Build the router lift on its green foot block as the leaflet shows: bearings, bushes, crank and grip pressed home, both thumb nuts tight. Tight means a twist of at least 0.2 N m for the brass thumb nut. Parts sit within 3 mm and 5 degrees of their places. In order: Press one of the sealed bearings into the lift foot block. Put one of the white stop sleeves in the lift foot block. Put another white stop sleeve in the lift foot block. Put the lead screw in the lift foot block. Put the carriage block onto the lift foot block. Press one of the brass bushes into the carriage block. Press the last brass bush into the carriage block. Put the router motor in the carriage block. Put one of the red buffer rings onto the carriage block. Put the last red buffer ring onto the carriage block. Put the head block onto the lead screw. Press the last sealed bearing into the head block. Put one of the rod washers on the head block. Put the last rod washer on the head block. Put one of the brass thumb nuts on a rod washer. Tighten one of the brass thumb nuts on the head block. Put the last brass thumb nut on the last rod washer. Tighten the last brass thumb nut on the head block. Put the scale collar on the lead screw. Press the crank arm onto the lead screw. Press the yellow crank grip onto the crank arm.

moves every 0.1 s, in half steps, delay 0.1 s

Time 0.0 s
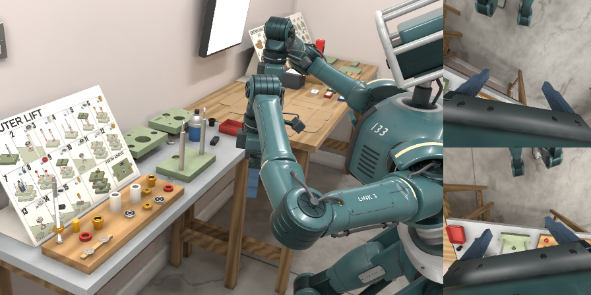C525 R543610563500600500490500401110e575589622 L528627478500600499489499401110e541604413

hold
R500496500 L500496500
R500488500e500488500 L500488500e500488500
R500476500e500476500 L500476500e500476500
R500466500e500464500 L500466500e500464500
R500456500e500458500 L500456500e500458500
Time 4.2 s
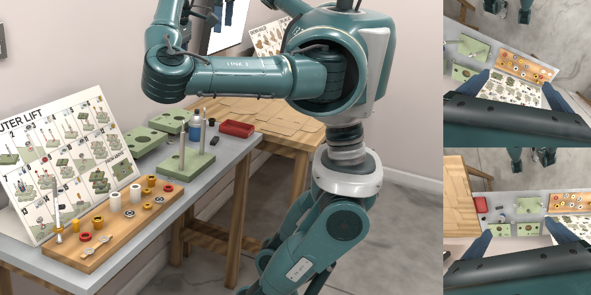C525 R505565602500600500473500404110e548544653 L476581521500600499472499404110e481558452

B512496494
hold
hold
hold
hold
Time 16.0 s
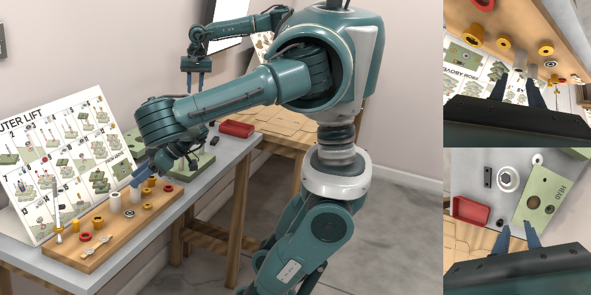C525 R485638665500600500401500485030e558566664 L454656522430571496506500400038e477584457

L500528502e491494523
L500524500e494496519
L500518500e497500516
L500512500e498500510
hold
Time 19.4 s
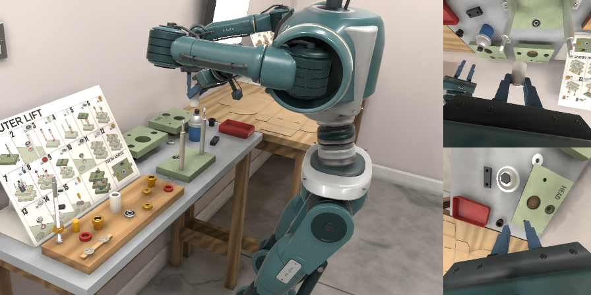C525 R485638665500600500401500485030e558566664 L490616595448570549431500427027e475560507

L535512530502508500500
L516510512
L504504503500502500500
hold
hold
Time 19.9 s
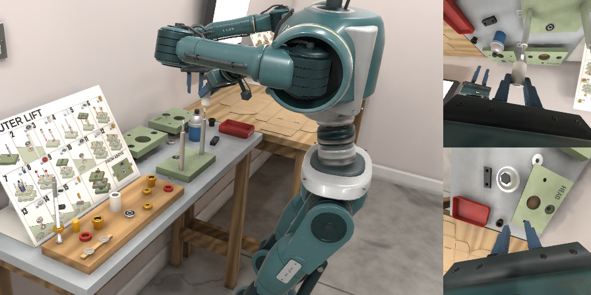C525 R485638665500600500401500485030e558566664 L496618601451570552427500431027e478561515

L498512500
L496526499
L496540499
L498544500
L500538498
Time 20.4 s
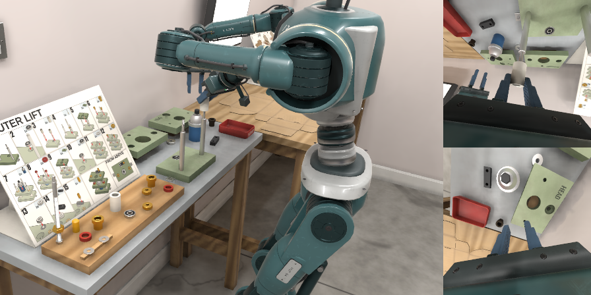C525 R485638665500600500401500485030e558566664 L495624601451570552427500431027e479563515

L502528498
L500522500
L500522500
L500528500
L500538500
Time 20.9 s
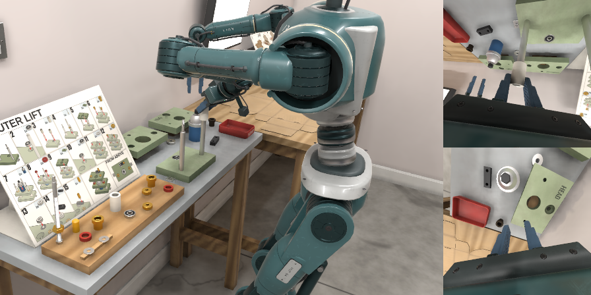C525 R485638665500600500401500485030e558566664 L496631601451570552427500431027e479568516

L500556500
L500572500e510552500
L500582500e514554503
L500584500e516552503
L500574500
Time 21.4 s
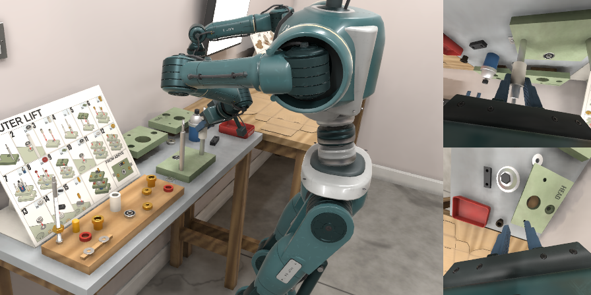C525 R485638665500600500401500485030e558566664 L496649601451570552427500431027e482578517

L500564500
L498546500
L500530500
L500514500
hold
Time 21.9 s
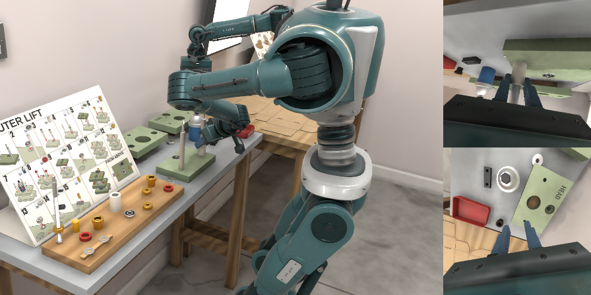C525 R485638665500600500401500485030e558566664 L496662601451570552428500431027e485587518

hold
L500500500500500500514
L500500500500500500511
hold
hold
L506494491
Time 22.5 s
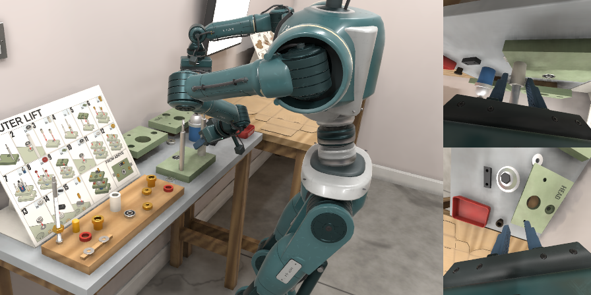C525 R485638665500600500401500485030e558566664 L496662601451570552427500431038e486588518

L519484477
L527474457500498500500
L525468432500490500500
L509472410500484500500
L489478398500478500500e473482453
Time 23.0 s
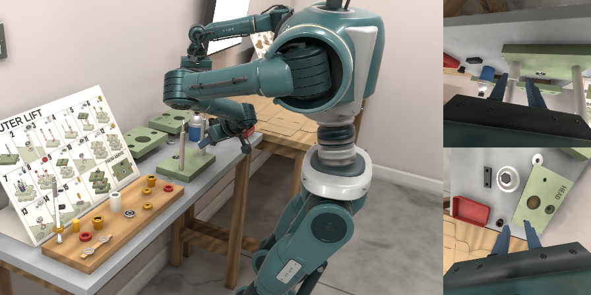C525 R485638665500600500401500485030e558566664 L501657592450570551429500429038e483586514

L467484395500474500500e471472451
L452488400500472500500e473476443
L438492405500472500500e473476435
L429494409498472500500
L424494415498474500500
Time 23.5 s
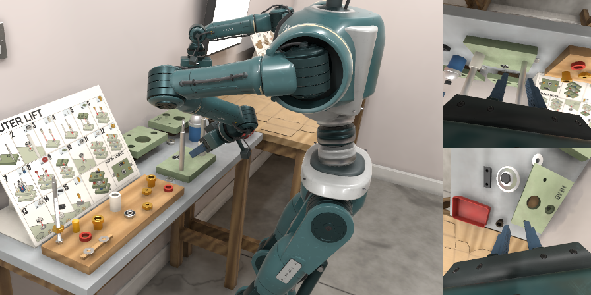C525 R485638665500600500401500485030e558566664 L492653565440570539447501415038e475580499

L424494417500474500500
L425494417500474500500
L425494417500474500500
L426494415500476500500
L426494415500476500500
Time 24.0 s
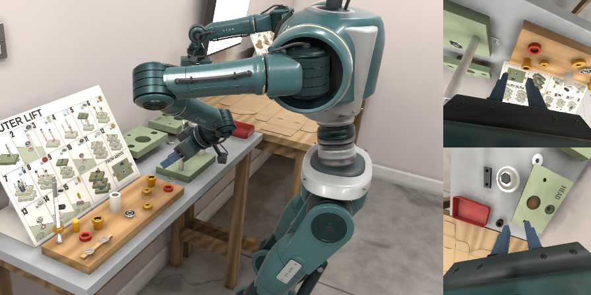C525 R485638665500600500401500485030e558566664 L472651543433571523468501405038e471573479

L426494415498474500500
L425494417498474500500
L427500419500474500500
L431510420500474500500
L443514433500476500500e510496470
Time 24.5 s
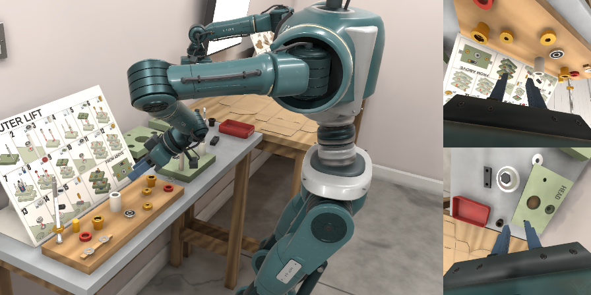C525 R485638665500600500401500485030e558566664 L452650521430571507491500400038e473567459

L459514451500480502500e505500485
L479512473500488500500
L492506488
hold
L500500500
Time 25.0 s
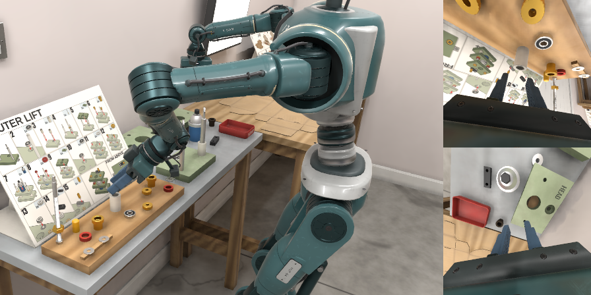C525 R485638665500600500401500485030e558566664 L442654510430571496506500400038e475567454

hold
L502508500
L504522501500500502500
L504532501
L502534500
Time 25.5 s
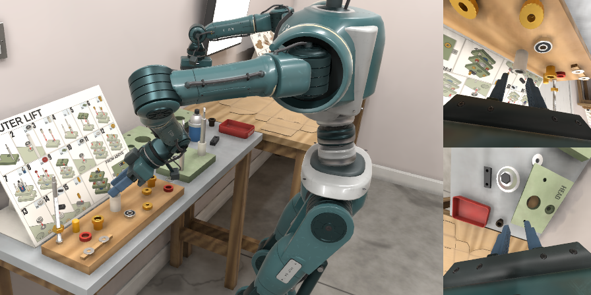C525 R485638665500600500401500485030e558566664 L443657510429571496506500400038e475568455

L502530500
L502522500
L500514500
hold
hold
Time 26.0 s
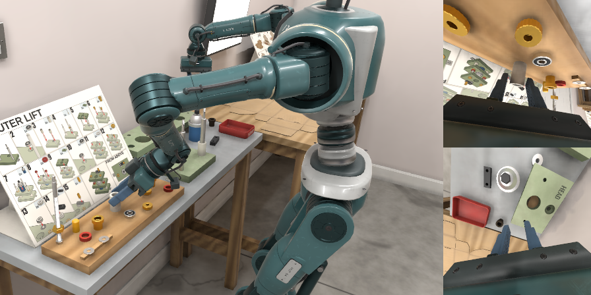C525 R485638665500600500401500485030e558566664 L443663510429570496506500400038e475573457

L502500500500500500462
hold
hold
hold
hold
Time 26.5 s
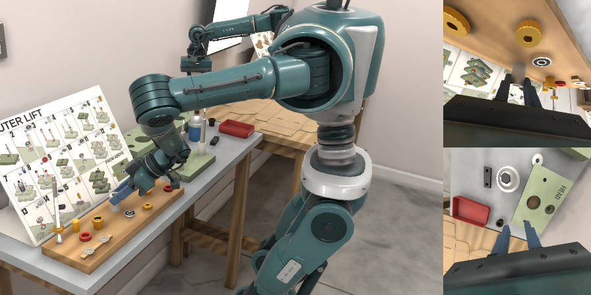C525 R485638665500600500401500485030e558566664 L443663510429570496506500400025e475573457

hold
L502478502
L507454508500502500500
L523438525500508500500
L543434546498516500500
L557436559498520500500
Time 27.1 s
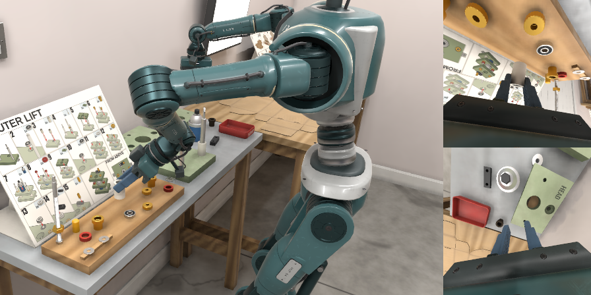C525 R485638665500600500401500485030e558566664 L447653514429571499502500400025e475569456

L562436566500522500500e489470532
L561438568500522500500e487468540
L559438570500522500500e487470544
L557440571500522500500e491472551
L556438575500524500500
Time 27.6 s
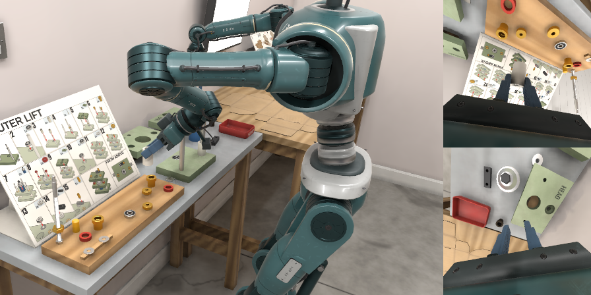C525 R485638665500600500401500485030e558566664 L463636531430571513481500402025e472560464

L551438580500526500500
L546440583500524500500
L544446585500526500500
L542450591500528500500
L535466595500530500500
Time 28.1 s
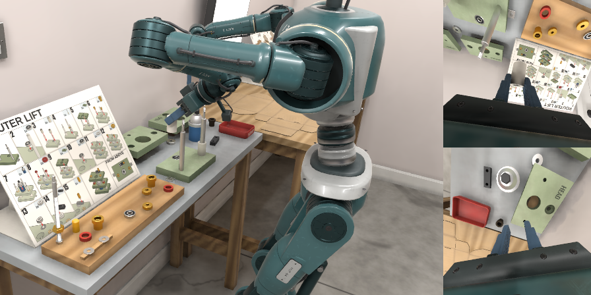C525 R485638665500600500401500485030e558566664 L476620553435570529458500409025e471552480

L529482594502530500500
L520498572502524500500
L512510541500516500500
L505510517500508500500
hold
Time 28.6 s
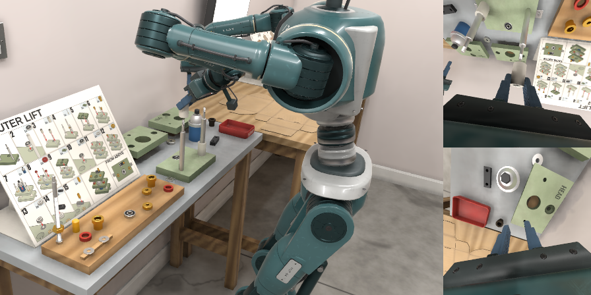C525 R485638665500600500401500485030e558566664 L482618571443570542441499419025e472550492

hold
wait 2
L498514500
L496528499
L496540499
L498544500
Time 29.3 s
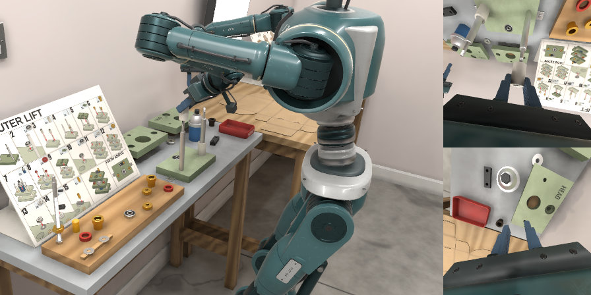C525 R485638665500600500401500485030e558566664 L481621571443570542441500420025e472552493

L500538500
L500528500
L500522498
L500522500
L500528500
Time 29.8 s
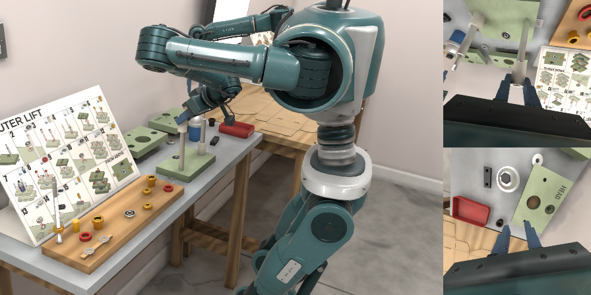C525 R485638665500600500401500485030e558566664 L481630571443570542441500420025e471558494

L498538500
L498556500
L498572500
L498582500
L498584502
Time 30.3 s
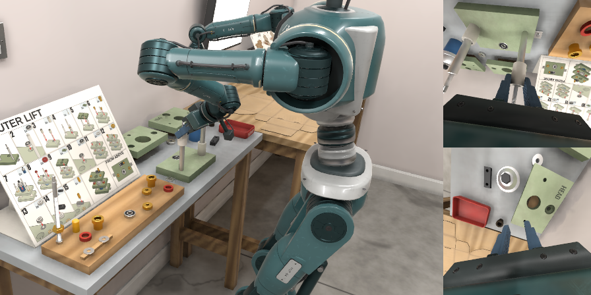C525 R485638665500600500401500485030e558566664 L481643571443571542441500419025e472567496

L498576502e511534525
L498564502e512498548
L498546502e512486550
L496528501500500502500e511490537
L496512501e506494520
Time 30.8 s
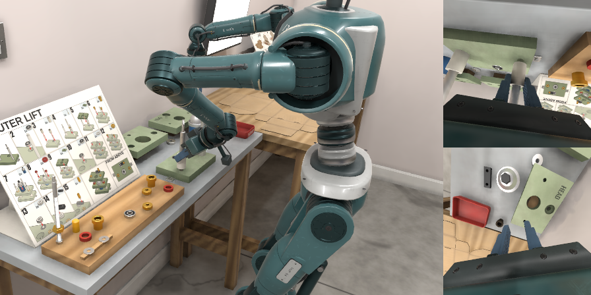C525 R485638665500600500401500485030e558566664 L482661571443570542441500420025e475573505

L496504501500500500500e502494509
hold
hold
L496500501
L496498501500500500514
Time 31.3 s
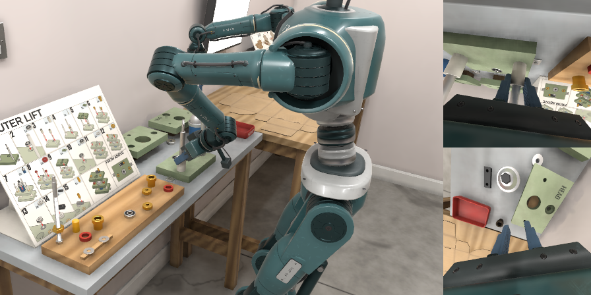C525 R485638665500600500401500485030e558566664 L482662571443570542440500420025e476572508

L496496501500500500513
hold
hold
L505498497
L517490487
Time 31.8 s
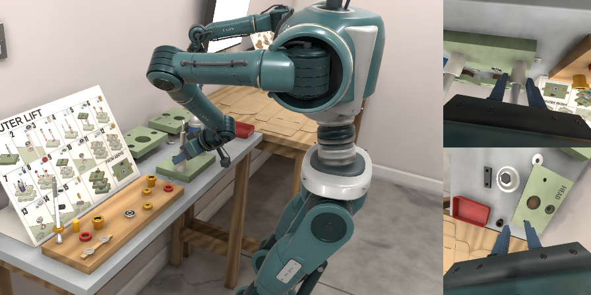C525 R485638665500600500401500485030e558566664 L481662571443570542440500420038e476572507

L532478472
L535464448497494495500
L525454428492488490500
L506450413489484485500
L487450405490480481500
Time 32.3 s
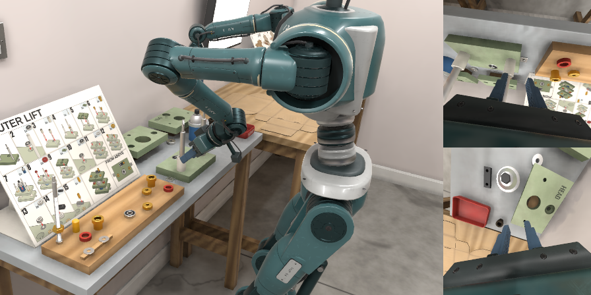C525 R485638665500600500401500485030e558566664 L488653558444574537445500417038e474567502

L470452402490478480500
L458456407490478480486e493448376
L447458413490480480500e505474350
L437462419492482480500e518490344
L430464424492484482500e529482371
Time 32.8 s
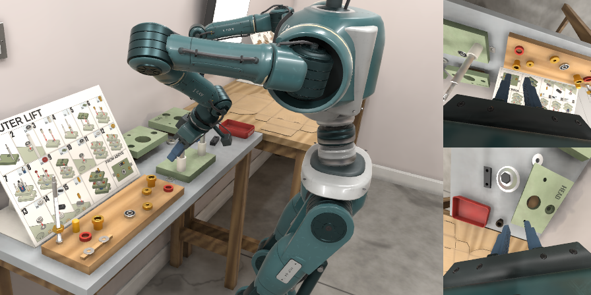C525 R485638665500600500401500485030e558566664 L477641534454586520461500408024e471553473

L426466425494482482500e537486391
L425464427494482482500e540484408
L426466425495484483500e540478425
L426464425495484483500
L427464428496482481500
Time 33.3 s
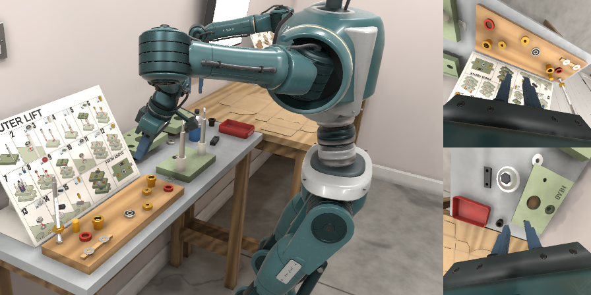C525 R485638665500600500401500485030e558567664 L458632514467594509475500403024e480548444

L429464430496482481500
L427464428495484483500
L429466428497484483500
L429466428498484481500
L430468426498484481500
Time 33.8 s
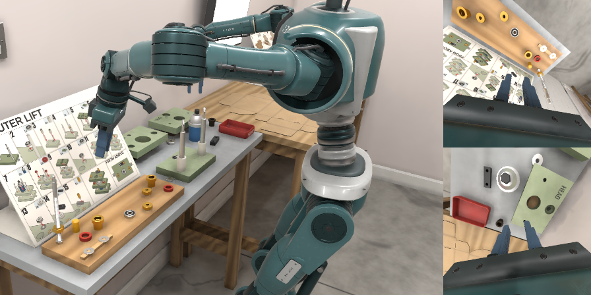C525 R485638665500600500401500485030e558566664 L439623495483598502491500400024e487546435

L430474426497484483500e494496509
L436492423499484484500e489502514
L445506423499486485500e489508514
L460514436500490490500
L476514456499494496500
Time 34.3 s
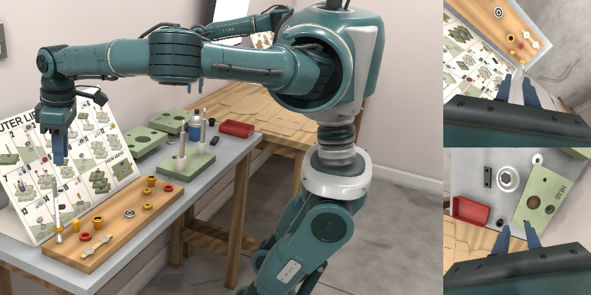C525 R485638665500600500401500485030e558566664 L422620476498600500504500400024e485547437

L490508478
hold
L498500500500500500500
hold
hold
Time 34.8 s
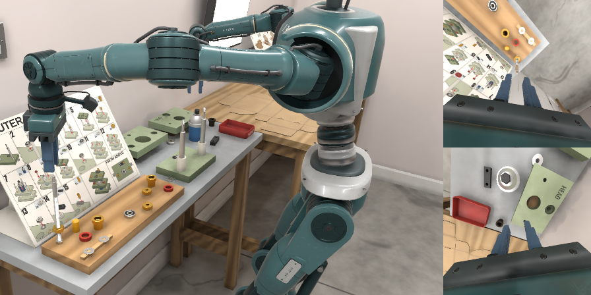C525 R485638665500600500401500485030e558566664 L420621471500600500506500400024e484548437

L506522501
L510546502
L506560501
L500558500
L500546500
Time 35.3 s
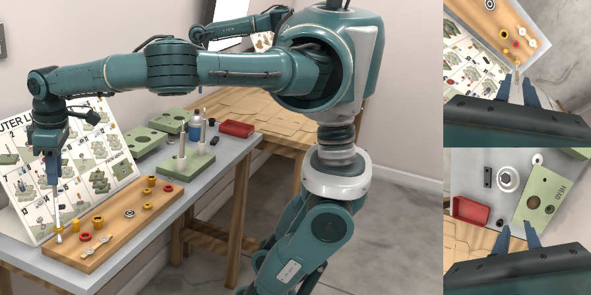C525 R485638665500600500401500485030e558566664 L421631472500600500506500400024e484551438

L500530500
L500514500
hold
hold
L500500500500500500476
hold
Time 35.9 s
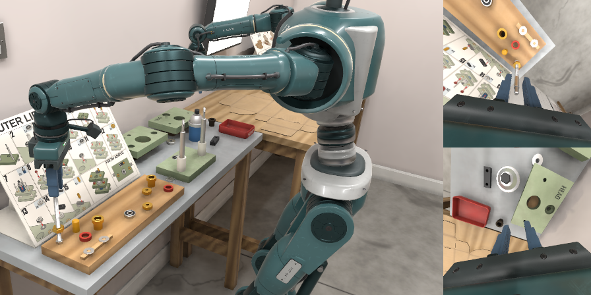C525 R485638665500600500401500485030e558566664 L421636472500600500506500400024e483554438

hold
hold
hold
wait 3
L500486500
L500472500
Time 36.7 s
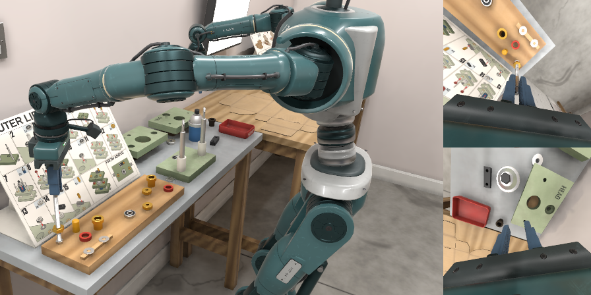C525 R485638665500600500401500485030e558566664 L421636472500600500506500400009e483554439

L500460500
L501454504
L506442522500498500500
L511436543500496500500e500466508
L518442569500496500500e494462521
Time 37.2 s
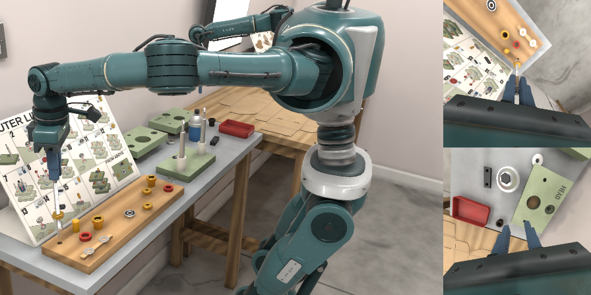C525 R485638665500600500401500485030e558566664 L421626473500600500507500400009e484550437

L527456587500496500500
L537478596500494500500
L543494597
L547504596500496498500
L549506598502496498500
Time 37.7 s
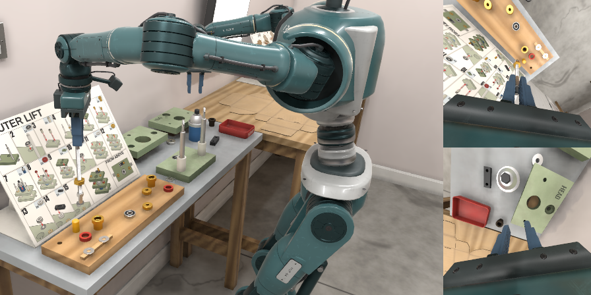C525 R485638665500600500401500485030e558566664 L429616495499600499511499401009e481543444

L549506598502496500500e481486549
L549506596502496500500
L549504596500496500500
L549506596500496500500
L547506596500496500500
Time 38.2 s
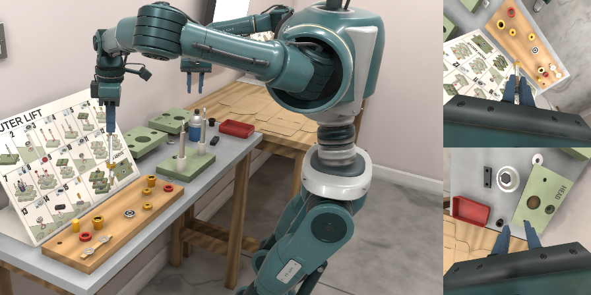C525 R485638665500600500401500485030e558566664 L443618521500600500515500401009e476541458

L549506596502496498500e486494575
L549506598502496498500e489494580
L547506596500496500500e493498580
L547508596500496500500e497502583
L547508596
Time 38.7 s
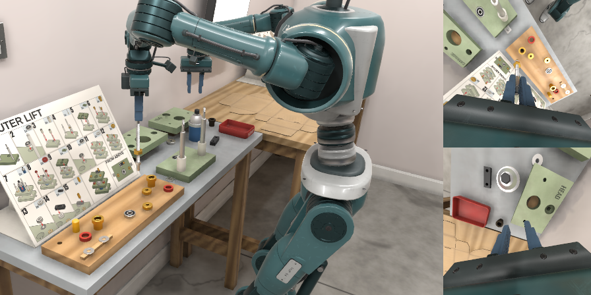C525 R485638665500600500401500485030e558566664 L455620546500600500519500402009e473540478

L547508596502498500500
L549510598502496500500
L547512598
L543512595500498500500
L542512591500498500500
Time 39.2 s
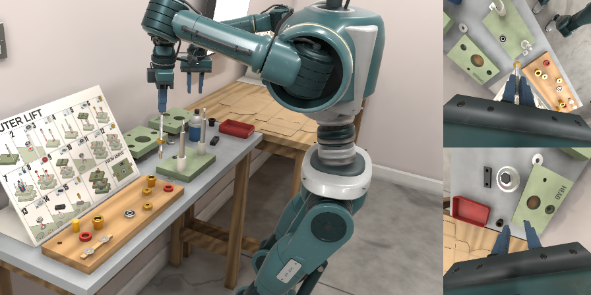C525 R485638665500600500401500485030e558566664 L468623572500600500522500402009e475543502

L540514584502496500500
L530516561e527514559
L519518537
L505512515
hold
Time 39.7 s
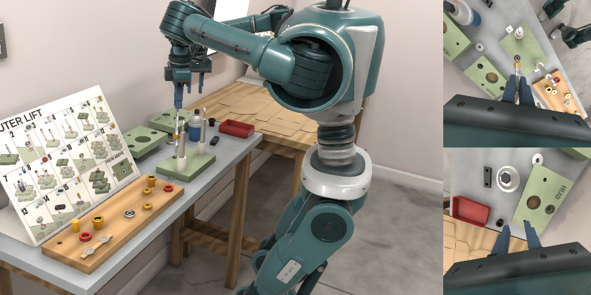C525 R485638665500600500401500485030e558566664 L477627591500600500524500403009e482549520

hold
hold
hold
L502502498498500502500
L504506499
L506508499498500502500
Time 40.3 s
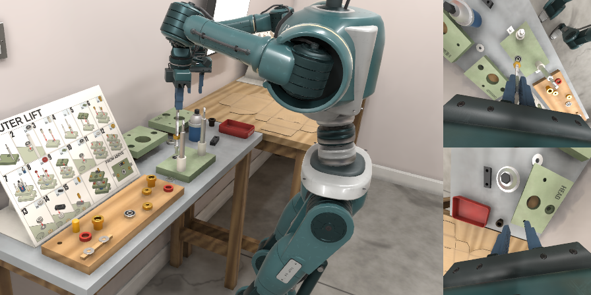C525 R485638665500600500401500485030e558566664 L477628591500600500524500403009e482549520

L504510499
L502510500
L500510500
L500512500
L500512500
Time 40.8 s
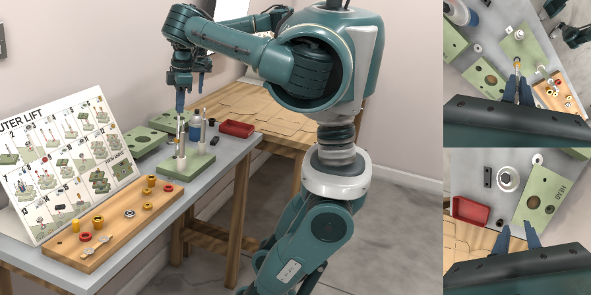C525 R485638665500600500401500485030e558566664 L478631591499600499524499403009e483550521

L500510500
L500510500
L500510500
L500510500
L500510500
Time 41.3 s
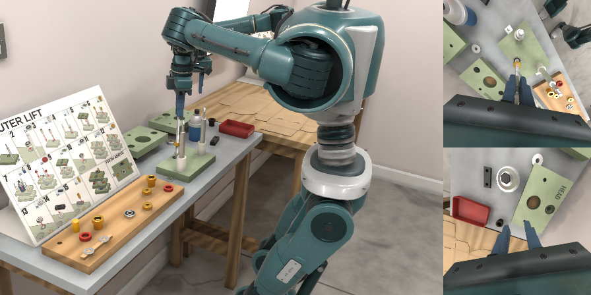C525 R485638665500600500401500485030e558566664 L478634591499600499524499403009e483552522

L500510500
L500506500
hold
hold
L500500500500500500515
